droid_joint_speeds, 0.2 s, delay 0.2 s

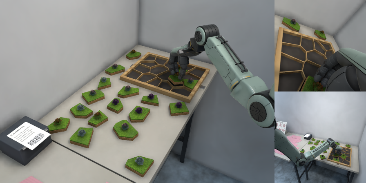R joints 40 16 94 0 -73 0, 556 -373 67, 0 0 -100, 77 -64 0, 25, tips 20 33 149, 31 77 150, 8 77 150, -13 50 69. Torso joints 682. Base. Camera 286 568 671, 36 -72 -59, -89 -46 2

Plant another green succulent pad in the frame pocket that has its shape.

[-0.04, -0.01, -0.03, -0.14, 0.03, 0.22, 0.91, 0.000, 0.000, 0.000, 0.000, 0.000, 0.000, 0.000, 0.000, 0.000, 0.000, 0.000, 0.000, 0.000, 0.000, 0.000, 0.00]
